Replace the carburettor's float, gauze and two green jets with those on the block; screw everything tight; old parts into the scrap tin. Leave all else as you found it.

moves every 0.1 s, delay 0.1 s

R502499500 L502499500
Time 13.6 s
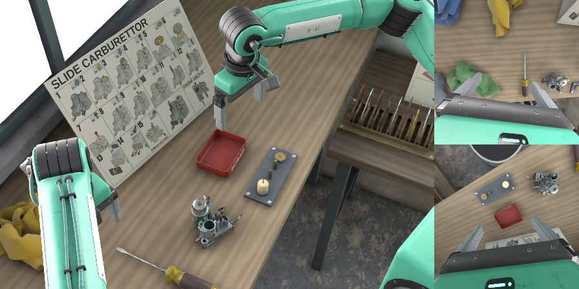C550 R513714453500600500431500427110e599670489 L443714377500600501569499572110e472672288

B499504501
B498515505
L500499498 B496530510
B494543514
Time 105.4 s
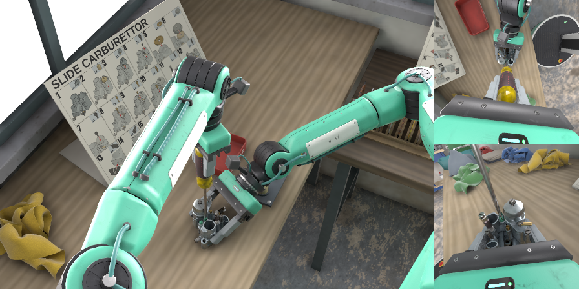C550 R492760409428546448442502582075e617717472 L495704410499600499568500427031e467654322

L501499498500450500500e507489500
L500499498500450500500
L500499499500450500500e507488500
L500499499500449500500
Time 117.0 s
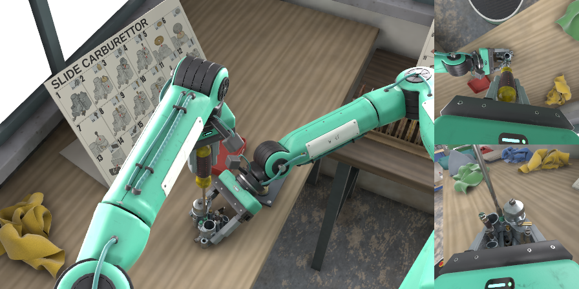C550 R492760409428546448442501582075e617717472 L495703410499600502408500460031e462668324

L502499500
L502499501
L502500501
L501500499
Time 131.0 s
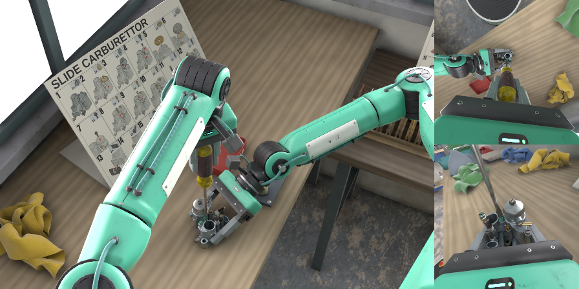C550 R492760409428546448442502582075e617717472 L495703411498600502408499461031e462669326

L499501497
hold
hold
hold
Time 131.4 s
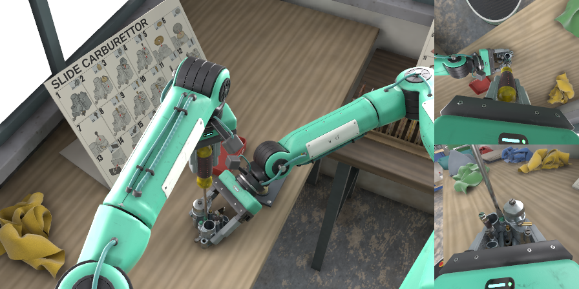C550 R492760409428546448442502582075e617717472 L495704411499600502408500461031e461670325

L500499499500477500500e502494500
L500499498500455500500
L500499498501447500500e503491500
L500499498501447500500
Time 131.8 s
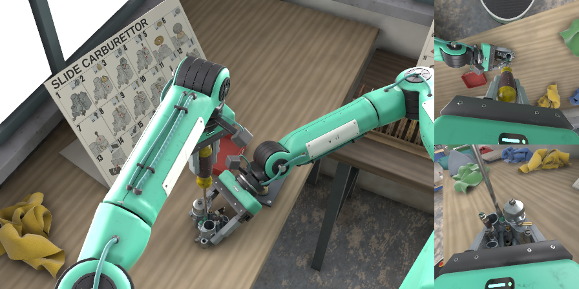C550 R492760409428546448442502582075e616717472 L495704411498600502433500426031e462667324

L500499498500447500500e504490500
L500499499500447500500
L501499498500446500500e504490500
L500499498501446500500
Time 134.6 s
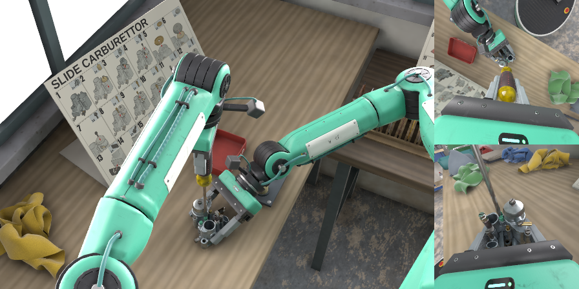C550 R492760409428546448442502582075e616717472 L494702410498600501461500408031e463666324

L501500499500552500500
L501499499500549500500
L501500499500531500500
L500501498
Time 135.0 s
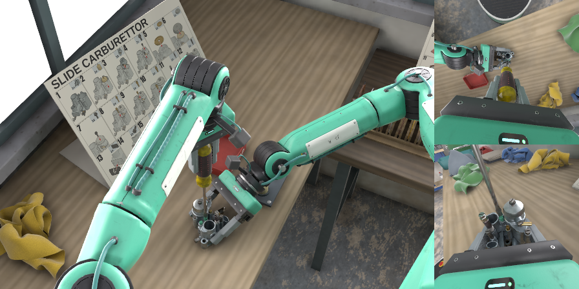C550 R492760409428546448442502582075e616717472 L495703410499600502410500457031e461670325

L501500499
L502499500500500500500
L503499501
Le501499501
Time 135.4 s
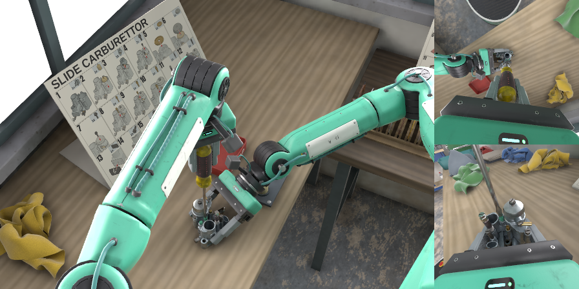C550 R492760409428546448442502582075e616717472 L495703411499600502408500460031e462670326

L501500499501500499500
L500501497
hold
hold
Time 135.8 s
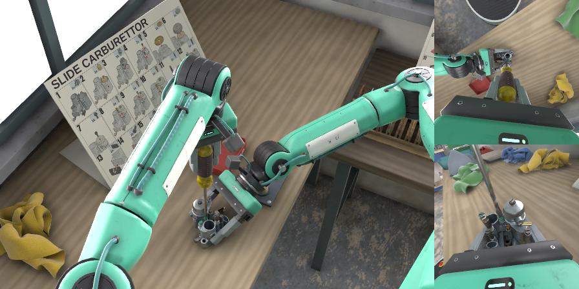C550 R492760409428546448442502582075e616717472 L495704411499600502408500461031e462670325

L500500499
hold
L500500499500496500500
L500499498501478500500
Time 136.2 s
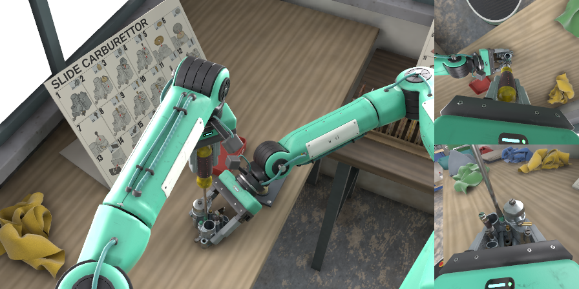C550 R492760409428546448442502582075e616717472 L495704411499600502408500460031e462670325

L500499498501458500500e501493497
L500499498501448500500
L500499498500446500500e504490500
L500499499500446500500
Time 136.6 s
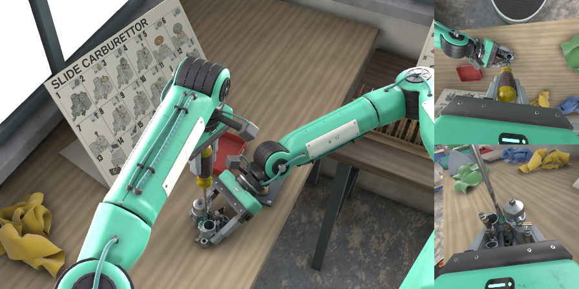C550 R492760409428546448442502582075e617717472 L495704410498600501449500414031e462666324

L500499498500446500500e504490500
L500499498501447500500
L500499498501447500500e504489499
L500499499500446500500
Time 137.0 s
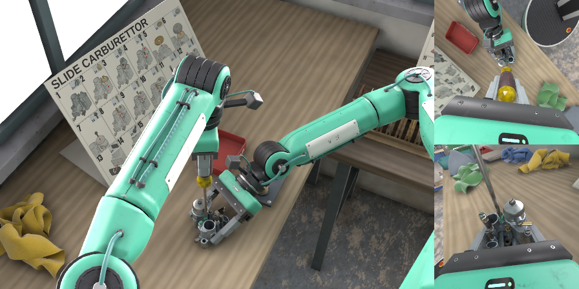C550 R492760409428546448442502582075e617717472 L495704410498600500527500404031e464661324

L501499499500446500500
L500499498501446500500e504490499
L500499498501447500500
L500499498501446500500e505488499
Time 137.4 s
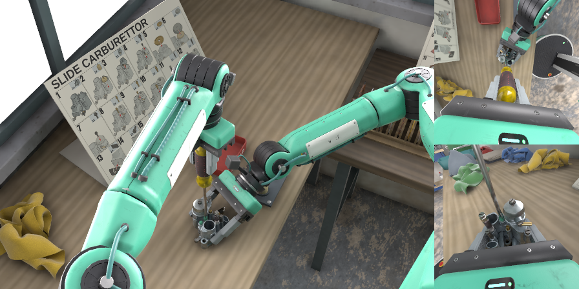C550 R492760409428546448442502582075e616717472 L495703410499600498588500453031e466657323

L500499499500446500500
L500499499500447501500e506488499
L501498499500451501500
L500495498501473501500
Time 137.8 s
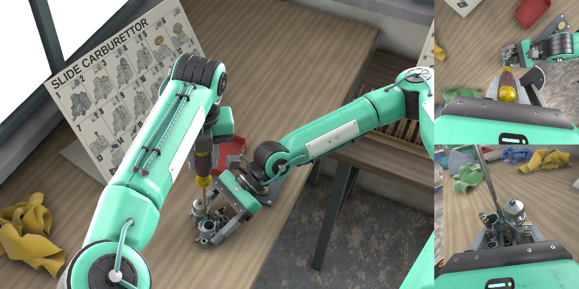C550 R492760409428546448442502582075e616717472 L495703410501600498595500530031e468651322

L500493498501499501500
L500494498500525500500e499504502
L500497498500544500500e497510504
L500498498500551500500
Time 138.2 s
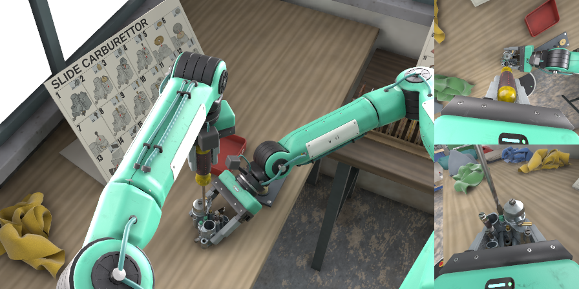C550 R492760409428546448442501582075e616717472 L495702410500600498598500520031e468652322

L500499498500552500500e495514505
L500499499500552500500
L500499499500553500500e495514504
L500499498500553500500
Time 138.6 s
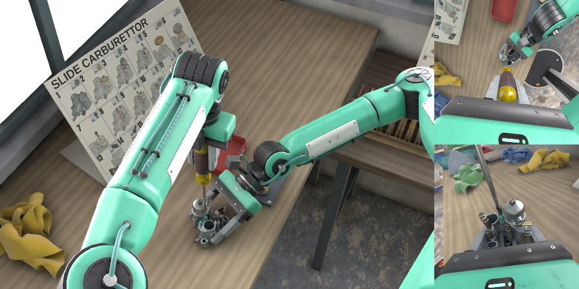C550 R492760409428546448442501582075e616717472 L495702410499600499583500445031e465658323

L500499498500552500500e496511503
L500499499500552501500
L500500499500552501500e497511503
L500500499500552500500
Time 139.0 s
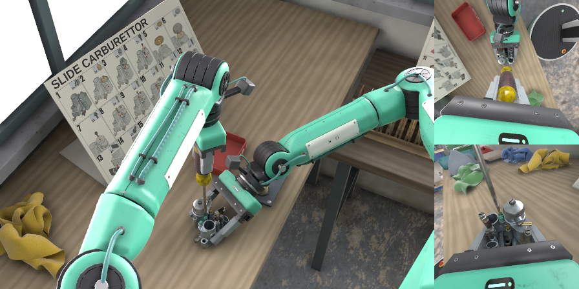C550 R492760409428546448442501582075e616717472 L494702410498600500520500402031e464663324

L500500498500553500500e496512501
L501500498500553500500
L501500498500552500500e497511502
L501500499500552500500
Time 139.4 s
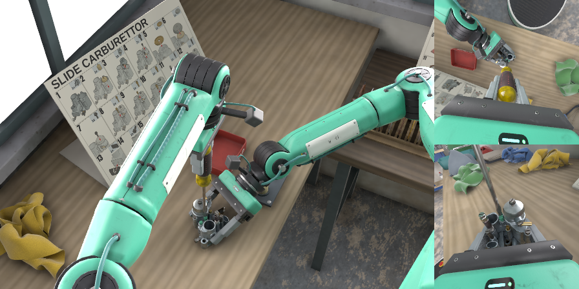C550 R492760409428546448442501582075e617717472 L494702410498600502444500417031e462667325

L501500499500549500500e498510502
L501500499500531500500
L500500498500511500500
L501500499
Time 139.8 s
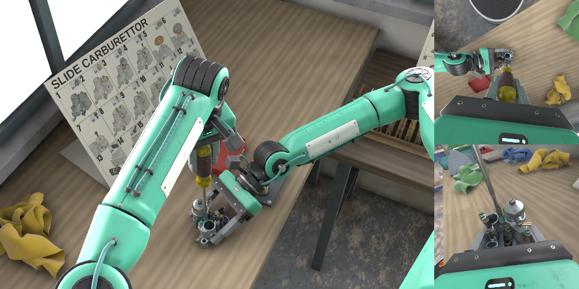C550 R492760409428546448442502582075e616717472 L495703410499600502408500460031e461670325

L502499500
L502499501
L502500500
L501500499
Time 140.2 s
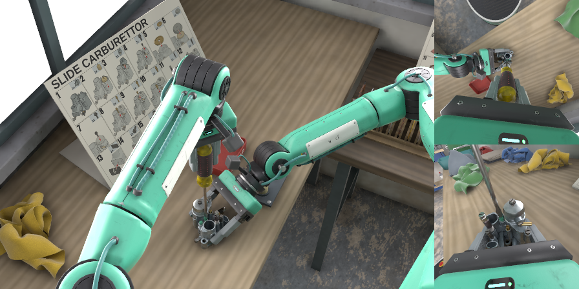C550 R492760409428546448442502582075e616717472 L495703411499600502408499460031e462670326

L500501498
hold
L500500498
hold
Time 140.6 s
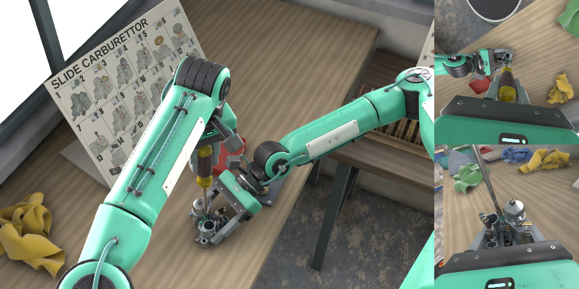C550 R492760409428546448442502582075e617717472 L495703411499600502408500460031e462670326

hold
L500499498501478499500
L499499498501456500500e501493498
L500499498500447500500
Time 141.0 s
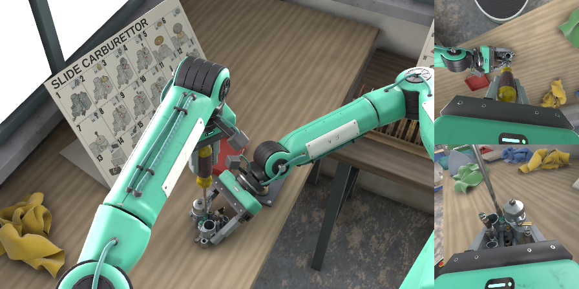C550 R492760409428546448442502582075e617717472 L495703411499600502426500433031e462669325

L500499498500446500500e503490499
L500499498501447500500
L500499498501447500500e503491499
L500499499500446500500
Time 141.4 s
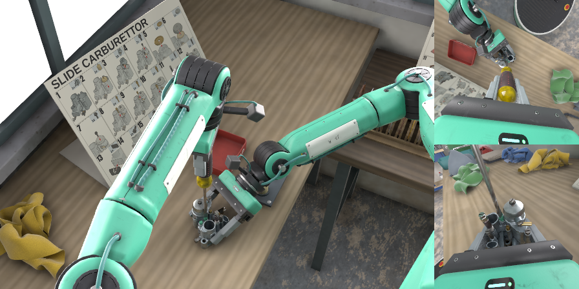C550 R492760409428546448442502582075e616717472 L495703410498600501496500400031e463664324

L501499499500446500500e505490501
L501499498501447500500
L500499498501447500500e504489498
L500499498501446500500
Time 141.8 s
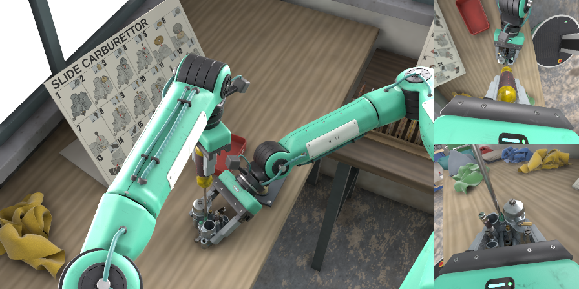C550 R492760409428546448442502582075e616717472 L495703410499600499570500428031e465659323

L500499499501446500500
L500499499501446500500e505489500
L500499499501446500500
L501499499501447501500e506488498
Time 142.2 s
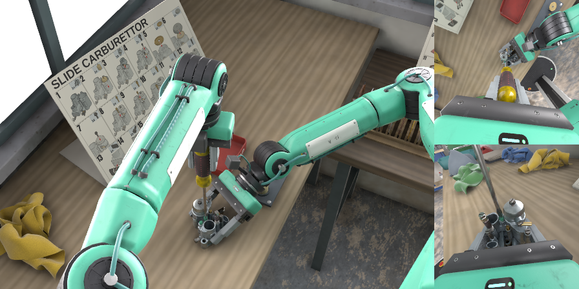C550 R492760409428546448442502582075e616717472 L495703410500600498600500501031e467655322

L500498499501451501500
L500496499501473500500
L500493498501499500500
L500493498500525500500e499503503
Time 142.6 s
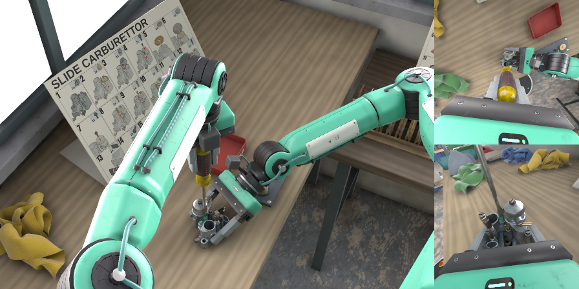C550 R492760409428546448442502582075e616717472 L495702410501600499591500541031e468652322

L500497498500543500500e497509504
L500499498500551500500
L500499498500553500500e495514505
L500498498500552500500
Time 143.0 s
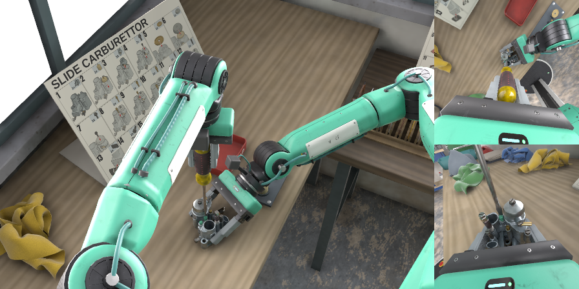C550 R492760409428546448442502582075e617717472 L495702410500600499596500471031e466656323

L500499499500552501500e496512504
L500500499500552501500
L501499499500552500500e497512503
L500499498500553500500
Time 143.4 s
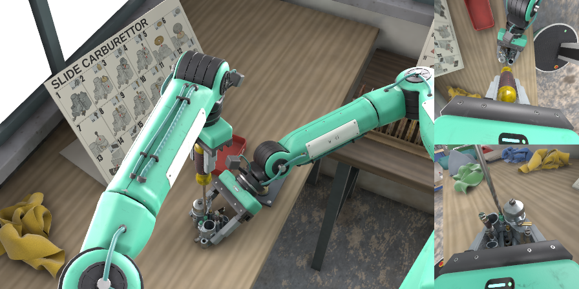C550 R492760409428546448442502582075e616717472 L495702410498600500548500412031e464661324

L500499498500553500500e496511502
L500500499500552500500
L500500499500552500500e497511502
L500500498500553500500
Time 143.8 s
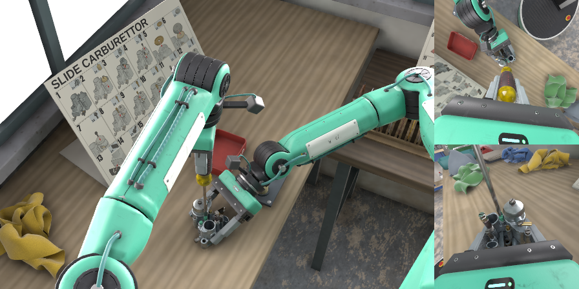C550 R492760409428546448442502582075e616717472 L494702410498600501471500404031e463666324

L501500498500553500500e497511502
L501500499500552500500
L501500499500549500500
L500501498500531500500
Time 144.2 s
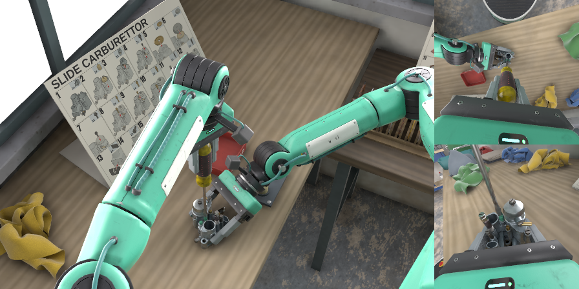C550 R492760409428546448442501582075e616717472 L494703410499600502412500452031e461670325

L501500498e500501500
L501500499
L502499500
L503499501
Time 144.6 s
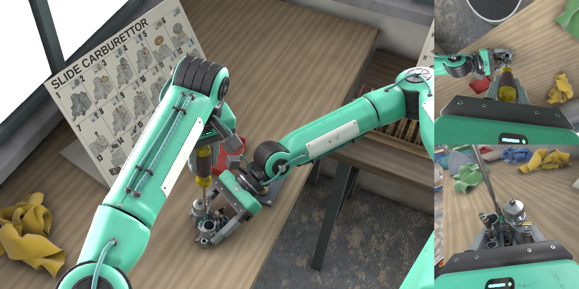C550 R492760409428546448442502582075e616717472 L495703411499600502408500460031e462670326

L502500501
L501500499
L499501497
hold
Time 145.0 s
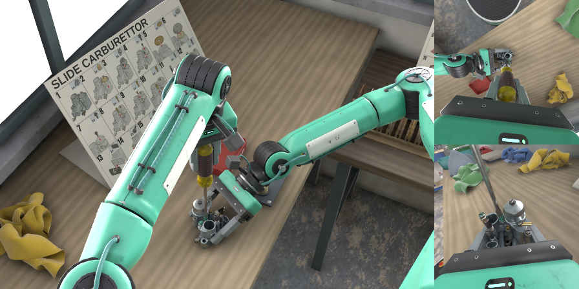C550 R492760409428546448442502582075e616717472 L495703411499600502408500460031e462671326

hold
hold
L500499498500479500500
L500499498501457500500e502493500
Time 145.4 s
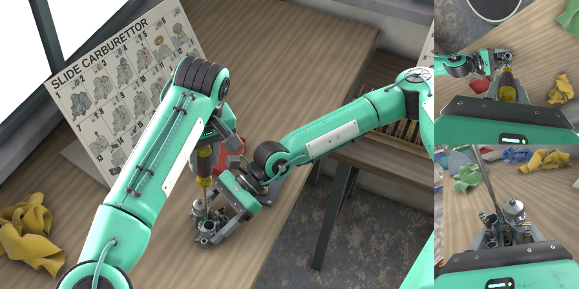C550 R492760409428546448442502582075e616717472 L495703411499600502414500449031e462670325

L500499498501449500500
L500499498500449500500e503491499
L500499499500448500500
L500499499500448500500
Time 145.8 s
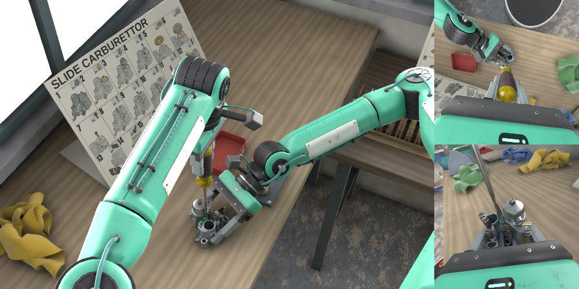C550 R492760409428546448442502582075e617717472 L495703410498600501474500404031e463666325

L500499498500448500500e503491500
L500499498501448500500
L500499498501448501500e504490499
L500499499500448500500
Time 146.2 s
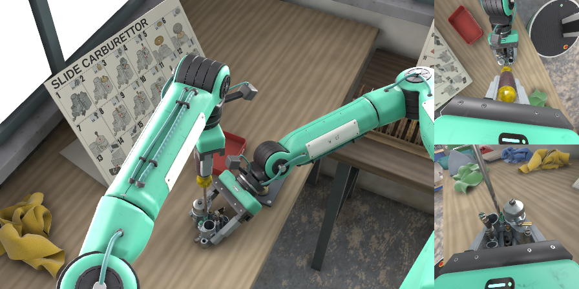C550 R492760409428546448442502582075e617717472 L495703410498600499549500413031e464662324

L500499499500448500500e504490499
L500499498501448501500
L501499498501448501500e504489498
L500499499501448501500
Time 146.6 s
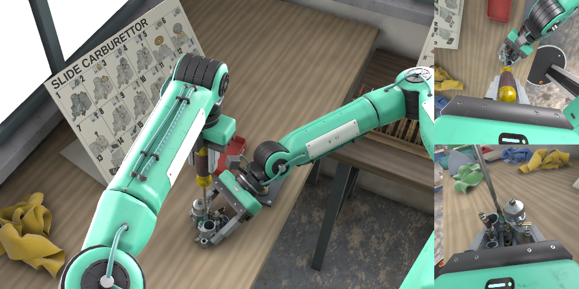C550 R492760409428546448442502582075e616717472 L495703410500600498596500473031e466657323

L500499499500448500500e505490499
L500499499501448500500
L500499498501449501500e505488497
L500499498501448501500
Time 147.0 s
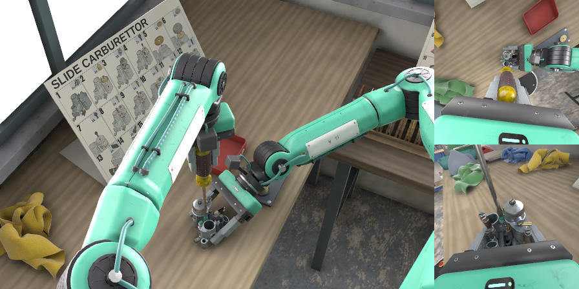C550 R492760409428546448442501582075e616717472 L495703410501600498588500548031e468652322

L500499499501448500500e507486497
L500499498500452500500
L500499499500470500500
L500499499500489500500
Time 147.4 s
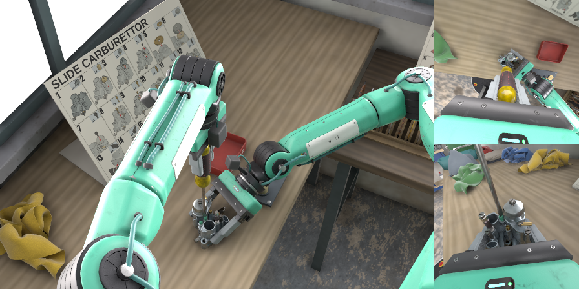C550 R492760409428546448442501582075e616717472 L495703410502600499541500591031e470647320

hold
L501499498
L501497498
L500491498
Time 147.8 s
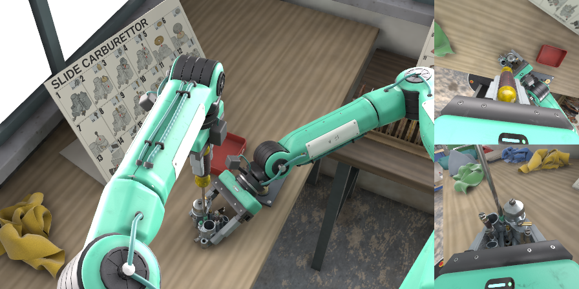C550 R492760409428546448442501582075e616717472 L495703410502600499539500592031e470647320

L500483498
L500476499
L499474498500503500500e506492500
L496483493500521500500e499499497
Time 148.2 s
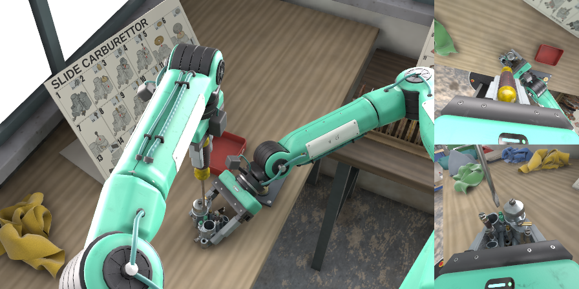C550 R492760409428546448442501582075e616717472 L494694410502600499541500591031e472644320

L493494488500540500500e490510495
L494502491500548500500e488516499
L497505496500549500500e491517504
L501506499500549500500e493516506
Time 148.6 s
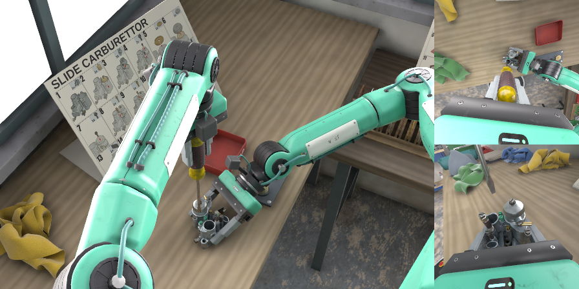C550 R492760409428546448442501582075e617717472 L492694408501600498588500547031e468649319

L501506498500550500500e493516506
L500506498500550500500e493516505
L499506498500549500500e494516505
L500505499500549500500e495515505
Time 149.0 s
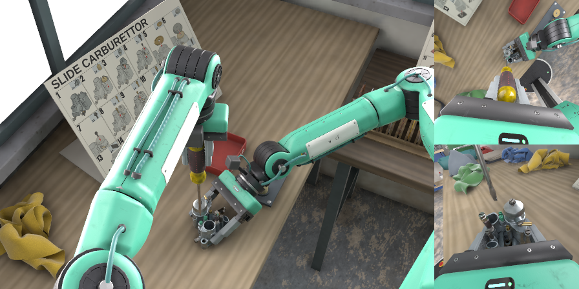C550 R492760409428546448442502582075e616717472 L492697408500600498597500475031e465655320

L500505499500550500500e495515504
L501505499500550500500e496513504
L500505498500550500500
L500503498500550501500
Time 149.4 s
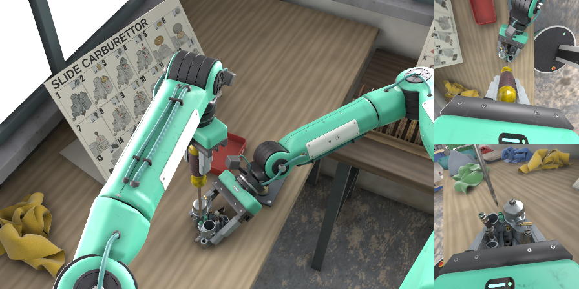C550 R492760409428546448442501582075e616717472 L492700408498600499553500415031e463661321

L500503499500549500500e496513502
L501503499500549500500
L501503499500550500500
L500503499500550500500e496512501
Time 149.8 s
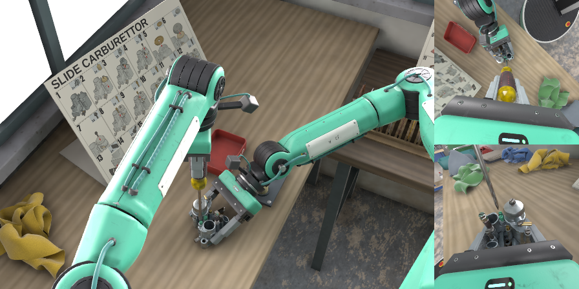C550 R492760409428546448442501582075e617717472 L492702408497600501482500402031e461667322

L500502499500550500500
L501501498500550500500e497510501
L501501498500550500500
L501500499500549500500
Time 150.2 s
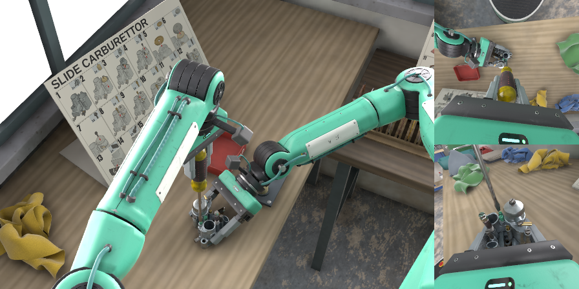C550 R492760409428546448442502582075e616717472 L492703408498600502420500441031e460671323

L501499499500546499500e499507502
L500499499500529500500
L500499498501510500500
hold
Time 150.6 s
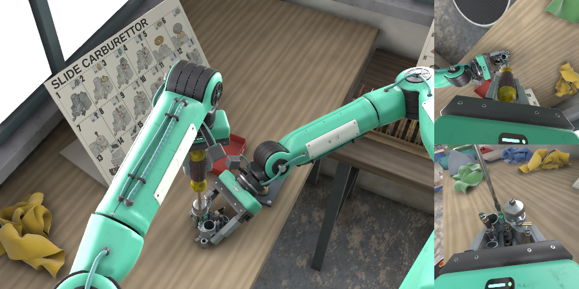C550 R492760409428546448442501582075e616717472 L492703408500600503402500481031e459672323

L500499498500500500500
hold
hold
L501499499
L501500499
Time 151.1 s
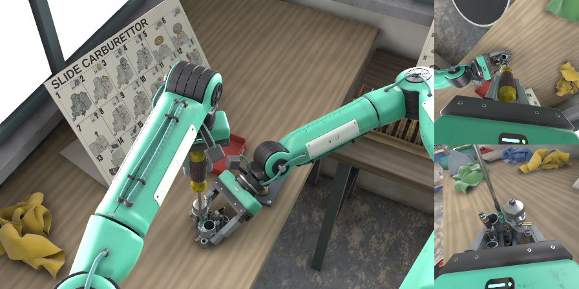C550 R492760409428546448442501582075e617717472 L492703408500600503402500481031e459673323

L501501498
L501500499
L502499500
hold
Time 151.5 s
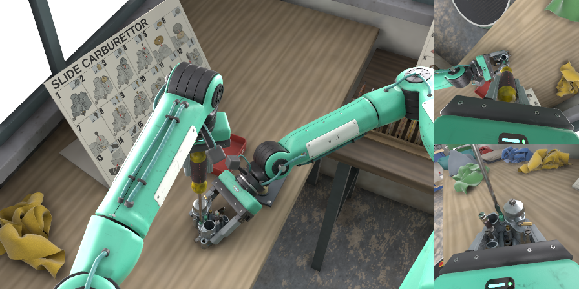C550 R492760409428546448442501582075e617717472 L492704408500600503402500481031e459673323

L503499500
L501500499
L500501498
hold
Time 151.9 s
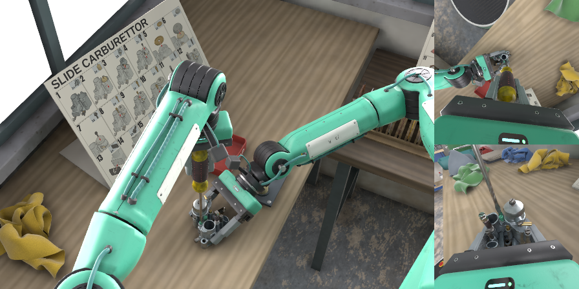C550 R492760409428546448442502582075e617717472 L493704408499600502402499481031e460673323

L500500498
hold
hold
L500499498500479499500
L500499498501458500500
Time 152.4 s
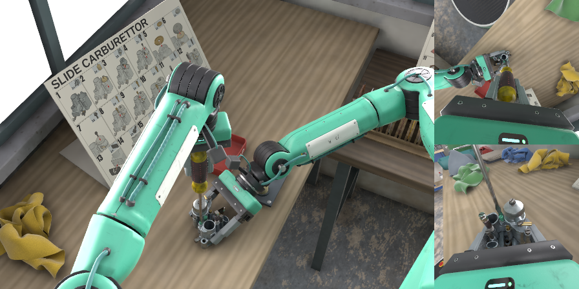C550 R492760409428546448442501582075e617717472 L493704408499600503403500477031e459673323

L500499498501450500500e501492497
L500499498501449500500
L500499499500449500500
L500499499500449500500e503492500
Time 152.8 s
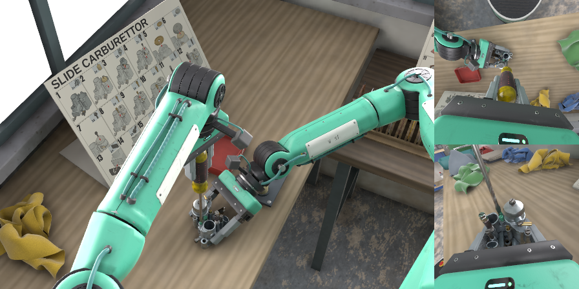C550 R492760409428546448442501582075e617717472 L493704408498600502444500417031e460669323

L500499498500450500500
L500499498501449500500e503491499
L500499498500449500500
L500499498500450500500e504491501
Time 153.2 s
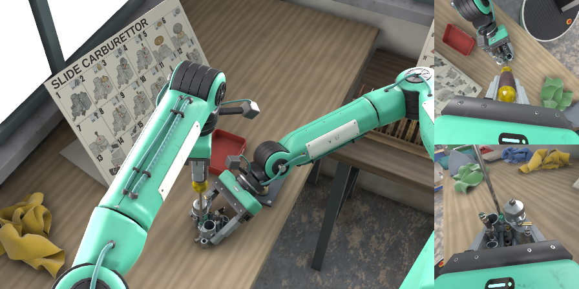C550 R492760409428546448442501582075e617717472 L492704408498600500517500401031e461665322

L500499498500450500500
L500499498500449500500e504491500
L500499498500449500500
L501499498500450500500e504491500
